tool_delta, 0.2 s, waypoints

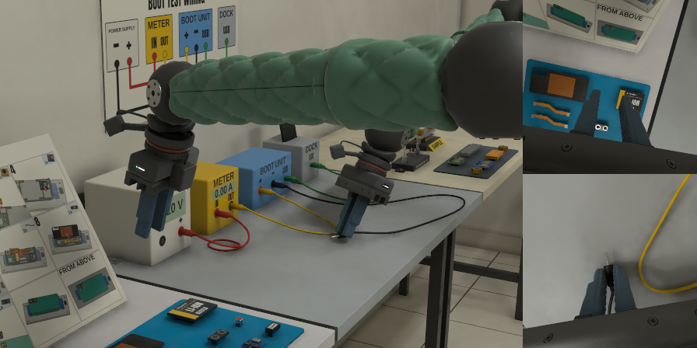R 169 564 1604, -39 89 -25, -54 0 84, 11. L -158 420 1208, -22 97 12, 49 0 87, 26. Base. Camera 1349, 0 27 96, 100 -1 0

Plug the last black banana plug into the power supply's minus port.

R532502487497500507490 L500500499500500500500 B500500500
